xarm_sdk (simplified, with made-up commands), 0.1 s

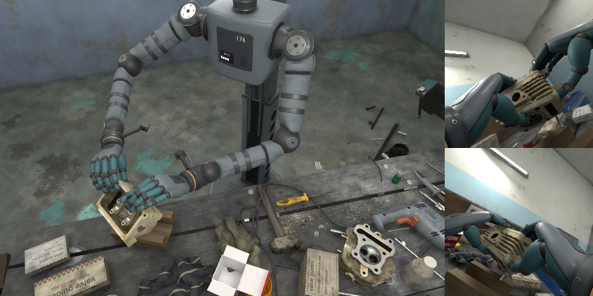R 618 -64 160, 56 67 -49, 45 26 86, 53, tips 15 12 124, 21 85 126, 4 74 125, -12 81 122, -28 79 109. L 636 10 154, 89 -32 -32, -32 7 -95, 65, tips 18 -9 125, 22 -100 126, 4 -79 125, -12 -89 121, -27 -96 107. Camera 840 424 823, -54 -37 -76, -53 85 -4
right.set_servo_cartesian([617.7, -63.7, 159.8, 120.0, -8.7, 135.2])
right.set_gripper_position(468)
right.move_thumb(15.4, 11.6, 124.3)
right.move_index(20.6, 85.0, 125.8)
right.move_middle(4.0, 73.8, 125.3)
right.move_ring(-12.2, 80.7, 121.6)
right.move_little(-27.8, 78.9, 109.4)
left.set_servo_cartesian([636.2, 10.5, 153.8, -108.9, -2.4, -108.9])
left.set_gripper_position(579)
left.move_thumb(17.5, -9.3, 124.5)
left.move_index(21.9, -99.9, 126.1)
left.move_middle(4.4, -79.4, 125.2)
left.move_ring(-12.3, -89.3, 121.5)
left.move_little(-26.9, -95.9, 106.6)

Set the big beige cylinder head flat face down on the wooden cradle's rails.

right.set_servo_cartesian([615.4, -61.2, 157.2, 117.0, -8.3, 135.7])
right.set_gripper_position(331)
right.move_thumb(16.9, 42.3, 118.2)
right.move_index(21.9, 71.0, 124.8)
right.move_middle(3.3, 69.9, 124.1)
right.move_ring(-11.8, 76.7, 120.8)
right.move_little(-27.7, 79.1, 109.4)
left.set_servo_cartesian([635.7, 14.4, 155.2, -106.8, -0.8, -108.7])
left.set_gripper_position(446)
left.move_thumb(16.1, -43.9, 119.5)
left.move_index(21.9, -84.4, 129.0)
left.move_middle(3.4, -76.4, 124.8)
left.move_ring(-12.3, -89.7, 121.5)
left.move_little(-26.7, -94.1, 107.4)
